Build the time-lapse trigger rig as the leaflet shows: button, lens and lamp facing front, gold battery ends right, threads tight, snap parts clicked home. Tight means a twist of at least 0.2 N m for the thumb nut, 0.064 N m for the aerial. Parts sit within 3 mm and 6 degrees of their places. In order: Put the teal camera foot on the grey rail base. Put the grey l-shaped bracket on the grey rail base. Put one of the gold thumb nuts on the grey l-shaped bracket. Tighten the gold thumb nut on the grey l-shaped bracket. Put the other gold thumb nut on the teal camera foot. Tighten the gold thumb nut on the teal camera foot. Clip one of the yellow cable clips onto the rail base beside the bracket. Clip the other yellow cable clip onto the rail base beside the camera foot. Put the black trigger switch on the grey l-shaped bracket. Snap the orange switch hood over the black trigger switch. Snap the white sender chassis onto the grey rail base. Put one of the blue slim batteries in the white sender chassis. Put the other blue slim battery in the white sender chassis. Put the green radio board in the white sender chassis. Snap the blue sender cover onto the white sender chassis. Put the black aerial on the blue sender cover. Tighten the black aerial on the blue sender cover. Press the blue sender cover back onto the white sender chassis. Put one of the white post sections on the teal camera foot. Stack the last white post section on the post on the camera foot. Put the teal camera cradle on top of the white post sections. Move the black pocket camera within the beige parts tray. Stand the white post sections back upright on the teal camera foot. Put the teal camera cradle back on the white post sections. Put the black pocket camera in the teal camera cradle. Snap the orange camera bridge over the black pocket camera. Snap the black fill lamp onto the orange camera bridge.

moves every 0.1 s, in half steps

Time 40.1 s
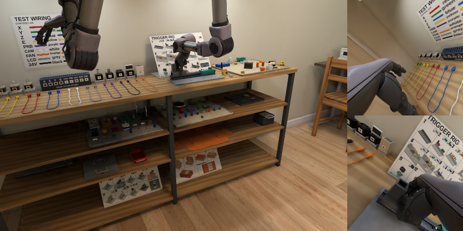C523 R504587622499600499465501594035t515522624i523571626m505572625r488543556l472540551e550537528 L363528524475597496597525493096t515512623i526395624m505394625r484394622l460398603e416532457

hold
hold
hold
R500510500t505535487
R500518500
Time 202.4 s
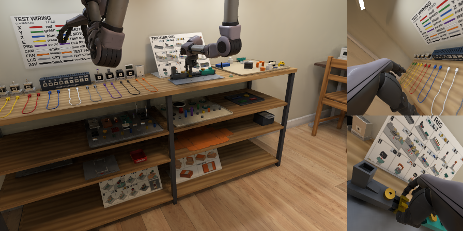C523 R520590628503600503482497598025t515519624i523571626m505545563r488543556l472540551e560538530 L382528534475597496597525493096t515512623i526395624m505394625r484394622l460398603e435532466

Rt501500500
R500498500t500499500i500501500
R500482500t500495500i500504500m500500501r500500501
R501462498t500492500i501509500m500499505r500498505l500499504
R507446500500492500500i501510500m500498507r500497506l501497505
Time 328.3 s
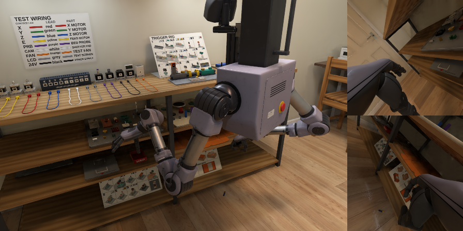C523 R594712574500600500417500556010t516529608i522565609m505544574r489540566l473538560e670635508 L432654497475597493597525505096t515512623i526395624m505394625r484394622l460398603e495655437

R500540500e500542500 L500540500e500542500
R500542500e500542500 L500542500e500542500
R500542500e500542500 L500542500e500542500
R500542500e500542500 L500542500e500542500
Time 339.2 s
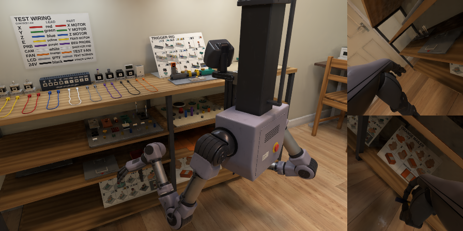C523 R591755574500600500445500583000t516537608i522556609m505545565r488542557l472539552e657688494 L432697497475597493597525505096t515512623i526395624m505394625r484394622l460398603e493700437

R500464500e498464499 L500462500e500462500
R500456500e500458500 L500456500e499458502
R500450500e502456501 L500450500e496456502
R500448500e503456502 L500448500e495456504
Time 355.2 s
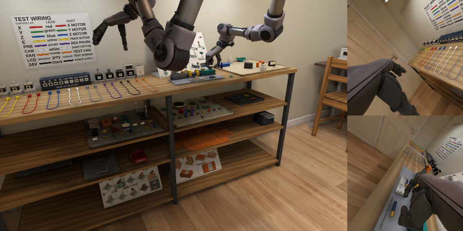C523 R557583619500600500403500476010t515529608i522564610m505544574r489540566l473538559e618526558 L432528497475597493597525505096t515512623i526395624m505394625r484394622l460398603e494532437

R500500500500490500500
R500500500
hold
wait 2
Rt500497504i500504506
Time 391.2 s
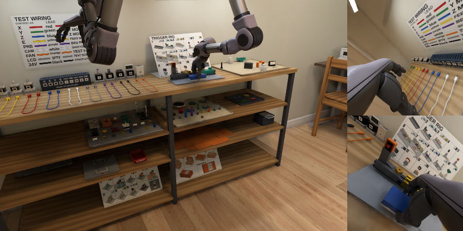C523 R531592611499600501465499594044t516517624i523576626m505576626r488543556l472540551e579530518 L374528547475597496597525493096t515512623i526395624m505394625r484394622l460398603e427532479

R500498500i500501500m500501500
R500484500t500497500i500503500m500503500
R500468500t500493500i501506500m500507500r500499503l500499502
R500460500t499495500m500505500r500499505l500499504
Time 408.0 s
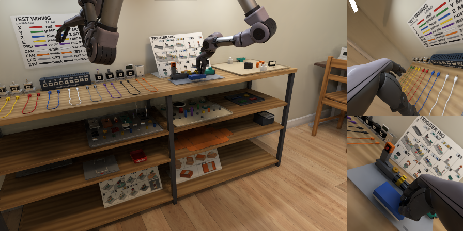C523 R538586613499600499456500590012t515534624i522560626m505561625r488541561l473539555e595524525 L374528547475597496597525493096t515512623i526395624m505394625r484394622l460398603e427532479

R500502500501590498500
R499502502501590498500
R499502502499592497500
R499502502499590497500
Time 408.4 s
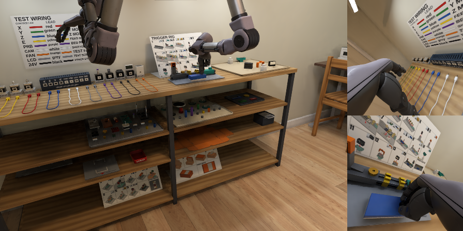C523 R538586613499600500512500599012t515533624i522560626m505560625r488541561l473539555e572532517 L374528547475597496597525493096t515512623i526395624m505394625r484394622l460398603e427532479

R499502502499590497500
R499500502499590497500
R499500502498590499500
R499502502498590499500
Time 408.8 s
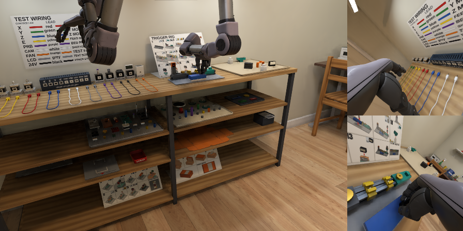C523 R538586614499600500570500571012t515533624i522560625m505560625r488541561l473539555e555537523 L374528547475597496597525493096t515512623i526395624m505394625r484394622l460398603e427532479

R499502502498588499500
R499500502497590498500
R500500500497572498500
R500500500497534498500
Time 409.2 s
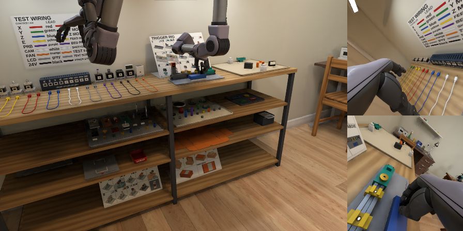C523 R538586614500600501599500511012t515533624i522560625m505561625r488541561l473539555e547538537 L374528547475597496597525493096t515512623i526395624m505394625r484394622l460398603e427532479

R500500500498510499500
hold
hold
R500500500500494500500t501502500i500499500m500499500
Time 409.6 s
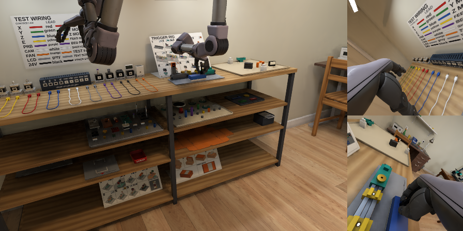C523 R538586614500600500600500506012t515533624i522560625m505561625r488541561l473539555e547539538 L374528547475597496597525493096t515512623i526395624m505394625r484394622l460398603e427532479

R500498500500486500500t500499500i500499500m500499500
R498496499500468500500i500501500m500501500
R498494499500446500500
R499496497499422502500t500499500i500501500m500502500
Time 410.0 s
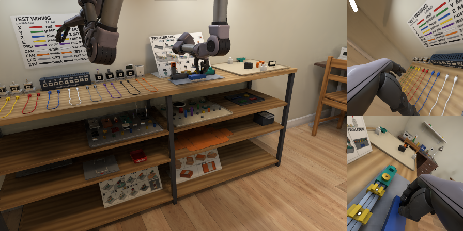C523 R538585614500600500596500530014t515532625i522561626m505562626r488541561l473539555e549538532 L374528547475597496597525493096t515512623i526395624m505394625r484394622l460398603e427532480

R501498498500406500500t500498500i500501500
R501498498502398501500t500495500i501505500m500505500
R500500496502396501500m500504500r500499503l500499502
R502500497502396501500r500499504l500499503
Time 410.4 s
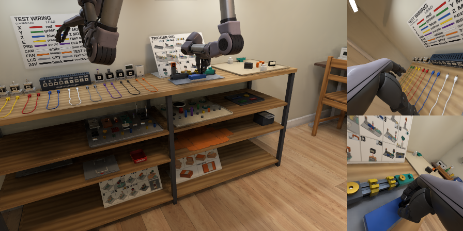C523 R538585613500600499552501585023t515528625i522565626m505566626r489541561l473539556e562535519 L374528547475597496597525493096t515512623i526395624m505394625r484394622l460398603e427532479

R501500498502396501500r500499504l500499503
R503498499502394501500
R503498499501394503500l500500501
R503498499501396503500r500500501l500500501
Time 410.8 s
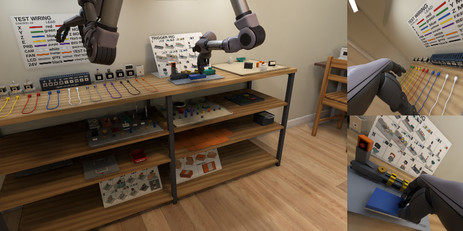C523 R538585613501600500478500598024t515527625i522566626m505566626r489540565l473538559e585528520 L374528547475597496597525493096t515512623i526395624m505394625r484394622l460398603e427532479

R503498499499394502500
R501500498499394502500
R502500501498396503500
R502502501498396503500
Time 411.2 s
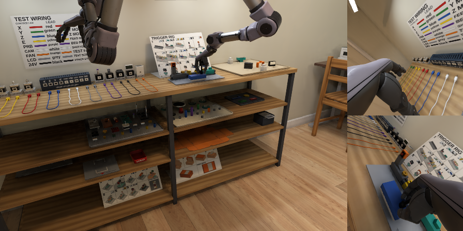C523 R539585613501600501416501554025t515527625i522566626m505566626r489540566l473538559e609515540 L374528547475597496597525493096t515512623i526395624m505394625r484394622l460398603e427532480

R503502502499396502500
R502504501497396501500
R501502503496404502500
R499500502496438502500
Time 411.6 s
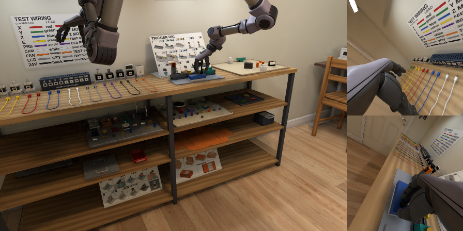C523 R539586613500600501401501483025t515527625i522566626m505566626r489540566l473538559e610511560 L374528547475597496597525493096t515512623i526395624m505394625r484394622l460398603e427532480

R500498500497476501500
R501500498
hold
hold
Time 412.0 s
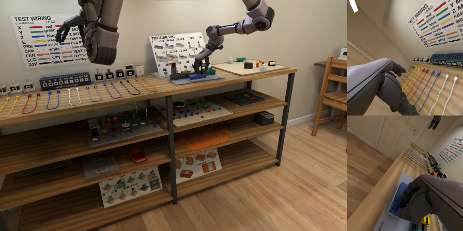C523 R539586613500600500404500473025t515527625i522566626m505566626r489540566l473538559e608512562 L374528547475597496597525493096t515512623i526395624m505394625r484394622l460398603e427532479

hold
R500500500500502500500t500504500i500495500m500496500
R500500500500506500500t500506500i499493500m500494500
R501500498500512500500i499493500m500494500
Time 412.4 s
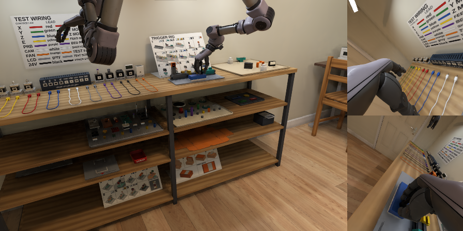C523 R539586613500600500403500476016t515531625i522562626m505562626r489540566l473538559e609512562 L374528547475597496597525493096t515512623i526395624m505394625r484394622l460398603e427532479

R501500498500516500500t500505500i500495500m500494500
R500500500500524500500t500502499i500497499m500498499
R500502500500536500500t501503498i500496498m500498498r500500498l500500498
R501502498500560500500r500500497
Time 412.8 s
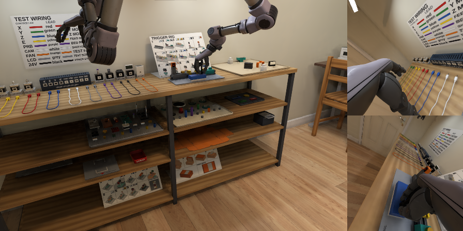C523 R539586613500600500400500498012t515533624i522560626m505560625r489540565l473538558e611510559 L374528547475597496597525493096t515512623i526395624m505394625r484394622l460398603e427532479

R501502498500582500500t501503499i500497499r500500497l500500497
R501500498500592500500r500500497
R498500499501594498500r500501498l500501498
R498500499503596499500r500501498
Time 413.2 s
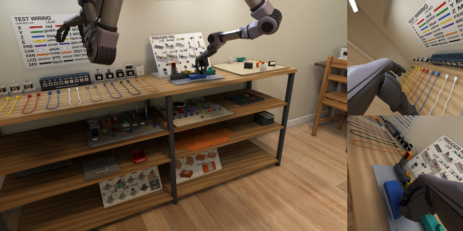C523 R538586613500600499420501560012t515533624i522560626m505561625r489541561l473538556e609515542 L374528547475597496597525493096t515512623i526395624m505394625r484394622l460398603e427532479

R498500499503598499500
R500500500501596498500
R500502500501596498500
R500502500501596498500
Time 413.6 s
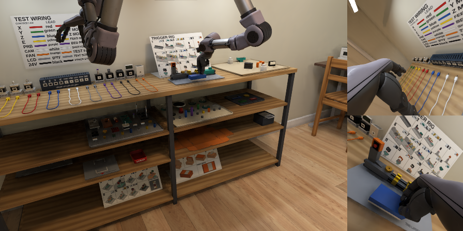C523 R538586613499600500478500597012t515533624i522560626m505561625r489541561l473539555e590526522 L374528547475597496597525493096t515512623i526395624m505394625r484394622l460398603e427532479

R498502499499598497500
R500502500499596497500
R500500500499594497500
R500500500499596497500
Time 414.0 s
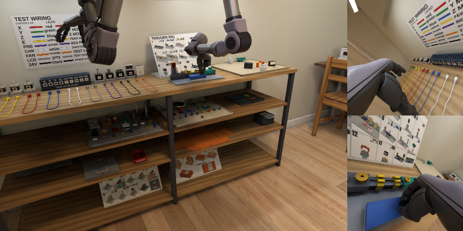C523 R538586613499600500546501589012t515533624i522560626m505560625r489541561l473539555e567533518 L374528547475597496597525493096t515512623i526395624m505394625r484394622l460398603e427532479

R499502502499594497500
R499502502499596497500
R500500500498594499500
R500500500498596499500
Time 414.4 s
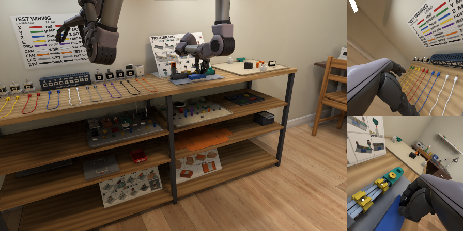C523 R538586614499600501592501539012t515533624i522560626m505560625r489541561l473539555e552537527 L374528547475597496597525493096t515512623i526395624m505394625r484394622l460398603e427532479

R500500500497588498500
R500500500497556498500
hold
hold
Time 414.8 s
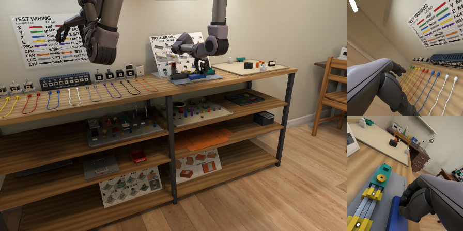C523 R538586614500600501600500506012t515533624i522559625m505560625r489541561l473539555e547539538 L374528547475597496597525493096t515512623i526395624m505394625r484394622l460398603e427532479

hold
R498500499500494500500t500503499i500498499m500499500
R498498499500486500500t500501500i500499500m500499500
R498496499499468502500t500499500i500501500m500501500
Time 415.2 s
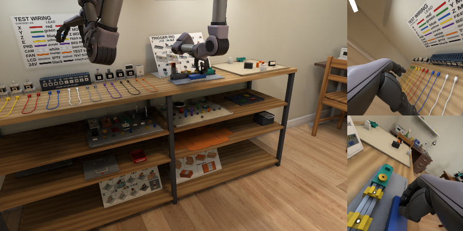C523 R538586614500600500599500511013t515533624i522560626m505560625r489541561l473539555e547538537 L374528547475597496597525493096t515512623i526395624m505394625r484394622l460398603e427532480

R500494500499446502500
R499494497500422500500t500498500m500501500
R499498497501406498500i500501500m500501500
R499500497502398501500t500497500i500503500m500503500
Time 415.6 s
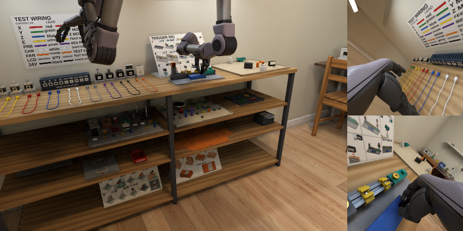C523 R538585613500600499575500567017t515531624i522562626m505562625r489541561l473539555e553537525 L374528547475597496597525493096t515512623i526395624m505394625r484394622l460398603e427532480

R501500498502396501500i500504500m500503500
R502498497502394501500m500503500
R502498497502396501500t500499500i500503500r500499503l500499502
R503498499501396503500r500499504l500499503
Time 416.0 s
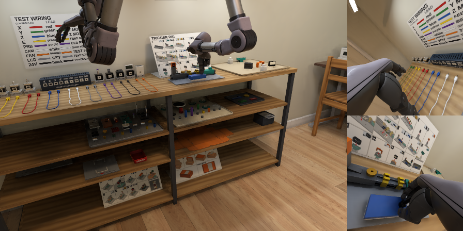C523 R538585613501600500506500600022t515528624i522566626m505565625r489540562l473538556e572532517 L374528547475597496597525493096t515512623i526395624m505394625r484394622l460398603e427532479

R503498499501394503500t500499500m500501500l500499503
R503498499501396503500r500500502l500500502
R501500498501396503500r500500502
R502500501499396502500
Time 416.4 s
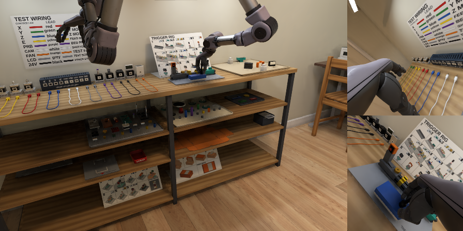C523 R539585613501600501435500576024t515528624i522567626m505566625r489540566l473538559e599522528 L374528547475597496597525493096t515512623i526395624m505394625r484394622l460398603e427532479

R502498501498396503500
R502500501498398503500
R503502502499396502500
R501504503497394501500
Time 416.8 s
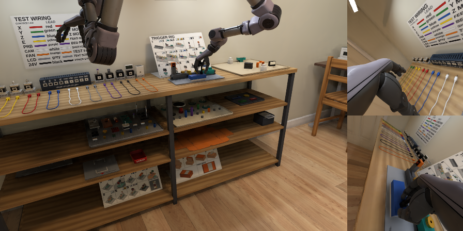C523 R539586613501600501401501511024t515528624i522567626m505566625r489540566l473538559e613511552 L374528547475597496597525493096t515512623i526395624m505394625r484394622l460398603e427532480

R501502503497400501500
R499500502498436503500
R500500500496476502500
hold
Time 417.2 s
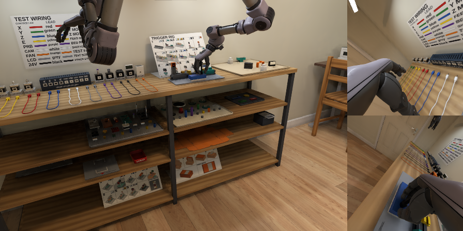C523 R539586613500600500404500473024t515528624i522567626m505566625r489540566l473538559e609512562 L374528547475597496597525493096t515512623i526395624m505394625r484394622l460398603e427532480

hold
R499500502500500500500
R500500500
R500500500500502500500t500502500i500495499m500497500
R500500500500504500500t500504500i499494499m500495500
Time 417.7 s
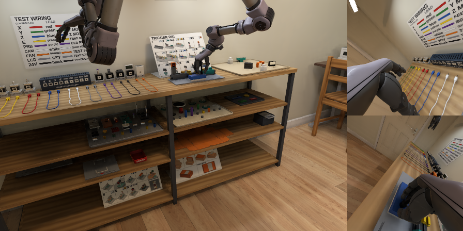C523 R539586613500600500404500474023t515528624i522566625m505566625r489540566l473538559e609512562 L374528547475597496597525493096t515512623i526395624m505394625r484394622l460398603e427532479

R500500500500508500500
R500500500500512500500t500503500i500496500m500495500
R500500500500520500500t500503500i500497500m500495500
R501500498500530500500i500499500m500496500
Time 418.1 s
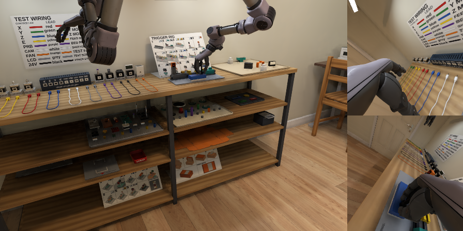C523 R539586613500600500401500483013t515532624i522560625m505560626r489540566l473538559e610511561 L374528547475597496597525493096t515512623i526395624m505394625r484394622l460398603e427532479

R501500498500548500500t500499500m500499499
R501500498500572500500t501503499i500498499m500497498r500500499l500500499
R501502498500590500500r500500497l500500498
R499502497500594500500m500497499l500500497
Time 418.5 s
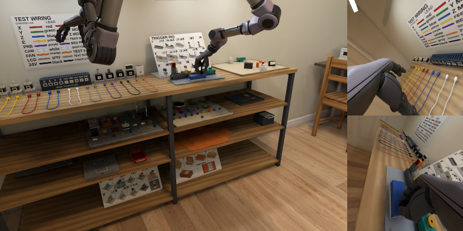C523 R539586613500600499405500530012t515533624i522560625m505560625r489540565l473538558e612511550 L374528547475597496597525493096t515512623i526395624m505394625r484394622l460398603e427532479

R498500499501596498500t500502500r500500497
R498500499501596498500i500498500r500501498l500501498
R498502499501596498500r500501498
R500502500501596498500
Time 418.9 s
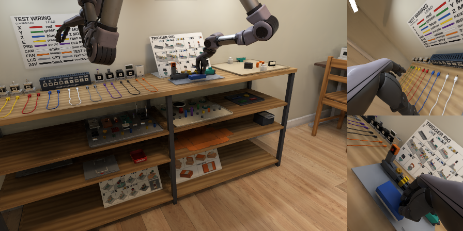C523 R538586613499600499446500584012t515533624i522560625m505560626r489541562l473539555e598522528 L374528547475597496597525493096t515512623i526395624m505394625r484394622l460398603e427532479

R500502500501598498500
R498502499501596498500
R498502499499594497500
R498502499499594497500
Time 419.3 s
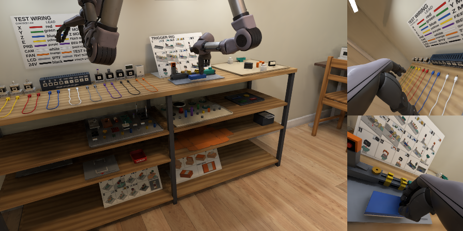C523 R538586613499600500512501599012t515533624i522560625m505560626r489541561l473539555e575531517 L374528547475597496597525493096t515512623i526395624m505394625r484394622l460398603e427532479

R500502500499596497500
R500502500499594497500
R499502502499596497500
R499502502499594497500
